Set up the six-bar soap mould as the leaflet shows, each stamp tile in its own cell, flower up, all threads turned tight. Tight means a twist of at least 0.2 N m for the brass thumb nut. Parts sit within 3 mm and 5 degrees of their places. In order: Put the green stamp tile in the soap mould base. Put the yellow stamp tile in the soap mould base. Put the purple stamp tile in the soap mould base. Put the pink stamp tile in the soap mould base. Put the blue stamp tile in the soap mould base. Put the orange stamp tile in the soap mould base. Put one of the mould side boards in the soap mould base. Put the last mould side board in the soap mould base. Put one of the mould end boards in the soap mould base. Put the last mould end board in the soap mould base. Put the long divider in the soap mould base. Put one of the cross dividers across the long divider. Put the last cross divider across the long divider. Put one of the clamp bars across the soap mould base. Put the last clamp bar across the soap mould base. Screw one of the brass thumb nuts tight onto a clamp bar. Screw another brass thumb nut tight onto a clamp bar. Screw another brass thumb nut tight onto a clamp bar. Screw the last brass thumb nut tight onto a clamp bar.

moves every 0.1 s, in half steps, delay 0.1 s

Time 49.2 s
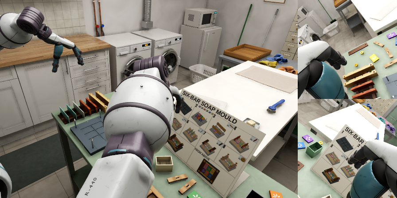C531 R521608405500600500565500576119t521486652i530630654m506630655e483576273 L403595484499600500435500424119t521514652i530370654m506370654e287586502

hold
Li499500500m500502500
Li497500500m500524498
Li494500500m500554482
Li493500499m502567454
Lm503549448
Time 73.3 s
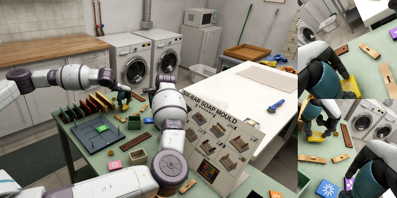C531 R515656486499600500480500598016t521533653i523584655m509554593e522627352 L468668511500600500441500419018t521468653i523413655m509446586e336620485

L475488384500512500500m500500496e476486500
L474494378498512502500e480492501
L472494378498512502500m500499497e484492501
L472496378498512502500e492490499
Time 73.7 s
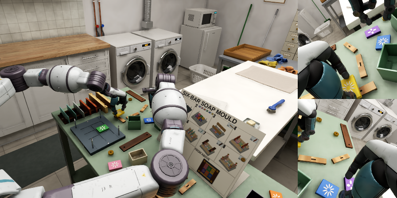C531 R515656486499600500480500598016t521533653i523584655m509554593e522626352 L463664487501600501434501425018t521468653i523413655m509446581e330617485

L474492380498512502500e500486498
L475492386498512502500e506490498
L478494398498510502500e510490499
L485496425498508502500
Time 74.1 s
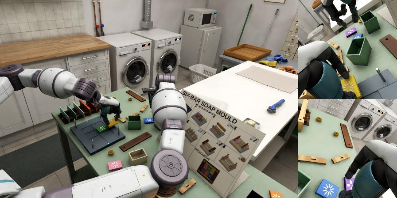C531 R515656486499600500480500598016t521533653i523584655m509554593e522627352 L456663458501600501427501431019t521468653i523413655m509445580e330614485

L489496449498506502500
L494498474
hold
hold
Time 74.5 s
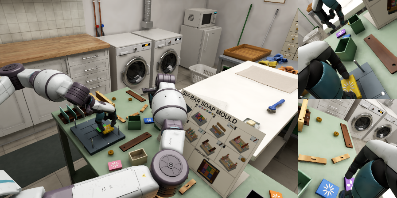C531 R515656486499600500480500598016t521533653i523584655m509554593e522627352 L454662449500600501425501434019t521468653i523413655m509445580e331614485

hold
L498518502494500496500
L496536504491498491500
L494536506492498493500
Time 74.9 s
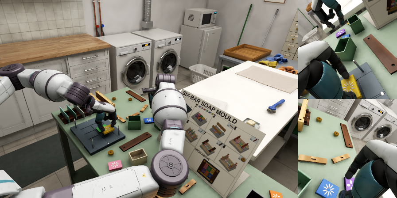C531 R515656486499600500480500598016t521533653i523584655m509554593e522627352 L454663449501600499425500434019t521468653i523413655m509445580e330615485

L498524502
L500512500
L502504498
hold
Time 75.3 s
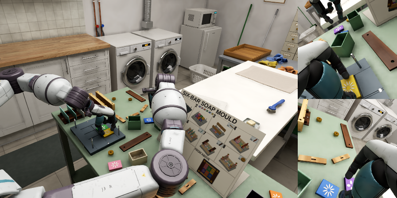C531 R515656486500600500480500598016t521533653i523584655m509554593e522627352 L454669449504600496426500433019t521469653i523414655m509445580e327620485

hold
hold
hold
R504500504500512500500 Lt501490498i501510498
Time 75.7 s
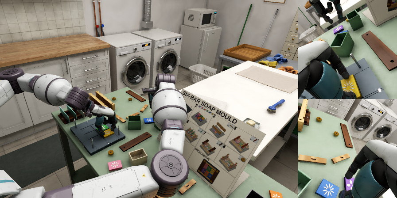C531 R515656486500600500480500598016t521533653i523584655m509554593e522627352 L454669449504600496426500433019t521469653i523414655m509445580e328620485

R509500509500524500500 L500500500t501496499i500504499m500501505
R513500513500540500500 Lt500503500i499498500m500502509
R519500515500552500500e500478500 Lt500506500i499496500m500501510
R521500519502562498500e498472506 L500498500t500506500m500499508e498492500
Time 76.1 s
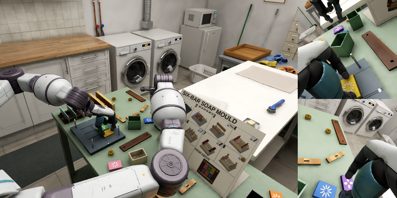C531 R517656488499600500498500600016t521533653i523584655m509554593e522625352 L454669449504600496426500433019t521469653i523414655m509446584e328620485

R523498522502568498500 L498496502t500506500i499496500m500500503
R523498522500570498500 L489486509500502500500t500503500m500500503
R523498523500568498500 L479476521500504500500t500501500i499500500m500500502
R521500521500564498500e477478547 L455470543502510500500t500499500i500501500
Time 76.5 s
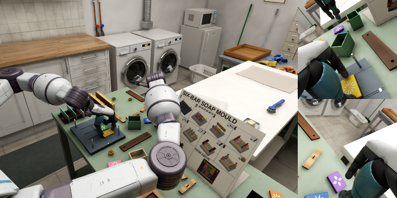C531 R523656493498600500551501586016t521533653i523584655m509554593e519620358 L452667451504600496425500434028t521476653i522409655m509447592e324618485

R517500519500556498500e475476546 L432470566502516500500
R513498515500542496500e480484537 L417468581502518500500
R507498508498530496500 L410466584502518502500
R506502504498516498500 L410468584502520502500e381500476
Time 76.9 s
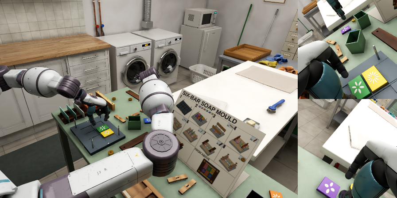C531 R526656496499600501579500561016t521533653i523584655m509554593e515617366 L437660465503600497418501443027t521475653i522409655m509446593e300618483

L412466587502520502500e392494471
L412466587502518502500e402500470
L412468585502518502500e414506470
L417470581502518502500e428504471
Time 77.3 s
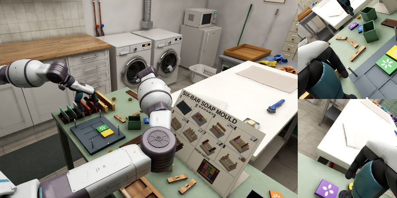C531 R527656496500600500582500558016t521533653i523584655m509554593e514616367 L420654482502600499411501454027t521475653i522409655m509446593e282617478

R500500500 L427472573502516502500e442500474
L444476555502512502500
L462488534500508502500
L483494519
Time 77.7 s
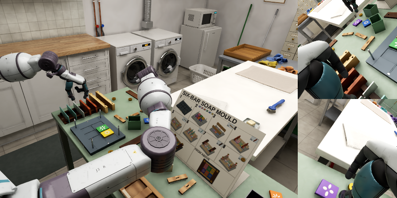C531 R527656496500600500582500558016t521533653i523584655m509554593e514616367 L404648497501600500406501465027t521475653i522409655m509446593e269618473

hold
hold
hold
hold
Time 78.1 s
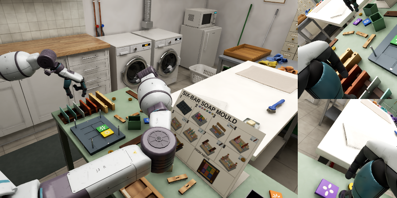C531 R527656496500600500582500558016t521533653i523584655m509554593e514616367 L402647499500600500406500467027t521475653i522409655m509446593e268619472

hold
R498500502 L500500500
hold
hold
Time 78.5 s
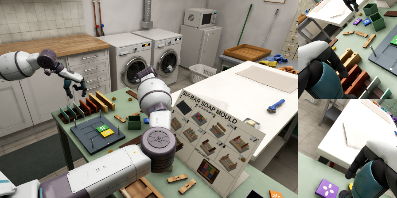C531 R527656497500600500582500558016t521533653i523584655m509554593e514616367 L402647499500600500406500467027t521475653i522409655m509446593e268618472

hold
R495516508
R491534515
R487556521
R486564523
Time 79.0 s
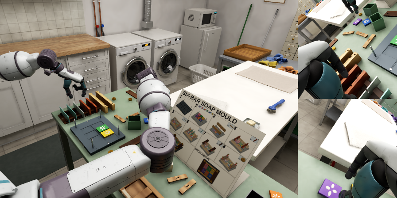C531 R526660498500600500581500558016t521533653i523584655m509554593e513618368 L402647499500600500406500467027t521475653i522409655m509446593e268618472

R491558517e493522514
R495542508t500501500i500499500
R498522500t500504500i500495500
R500508500
